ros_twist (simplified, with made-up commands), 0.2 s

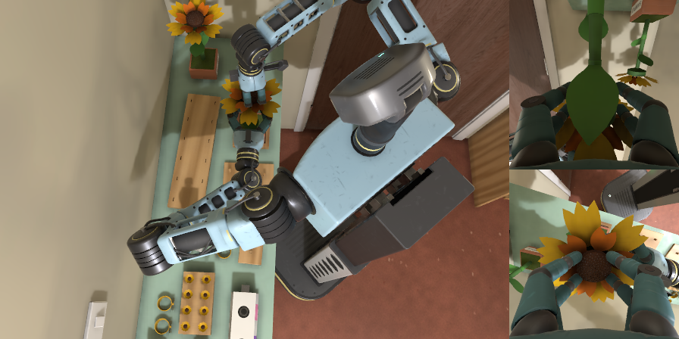R 377 37 275, 0 0 -100, -90 44 0, 32, tips 19 -24 131, 19 24 131, -19 25 131, -19 -26 131. L 369 44 216, 74 -67 0, 67 74 -1, 49, tips 19 35 131, 19 -31 131, -19 -40 131, -19 40 131. Base. Camera -39 364 1284, 23 -19 -95, -63 -78 0

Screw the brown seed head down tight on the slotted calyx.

right_twist: {linear: {x: -0.001, y: -0.004, z: -0.001}, angular: {x: 0.00, y: 0.01, z: 2.02}}
right_gripper: {position: 0.017}
right_thumb: {thumb_x: 0.000, thumb_y: 0.000, thumb_z: 0.000}
right_index: {index_x: 0.000, index_y: -0.014, index_z: -0.003}
right_middle: {middle_x: 0.000, middle_y: -0.009, middle_z: -0.007}
right_ring: {ring_x: 0.000, ring_y: 0.005, ring_z: -0.002}
left_twist: {linear: {x: 0.000, y: 0.000, z: 0.000}, angular: {x: 0.00, y: 0.00, z: 0.00}}
left_gripper: {position: 0.062}
left_thumb: {thumb_x: 0.000, thumb_y: 0.037, thumb_z: 0.005}
left_index: {index_x: 0.000, index_y: -0.070, index_z: 0.010}
left_middle: {middle_x: 0.000, middle_y: -0.065, middle_z: 0.006}
left_ring: {ring_x: 0.000, ring_y: 0.059, ring_z: 0.005}
cmd_vel: {linear: {x: 0.000, y: 0.000}, angular: {z: 0.00}}
